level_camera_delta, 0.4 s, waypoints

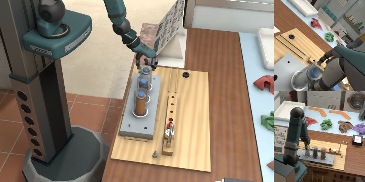R 69 920 1204, 0 100 0, 98 0 -22, 34, tips 13 12 125, 19 78 126, 6 44 69. Base. Camera 1096, 2 66 75, 100 -3 0

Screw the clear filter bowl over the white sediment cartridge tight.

R499499500500500500506t506495500i494504500m500500499 B500500500
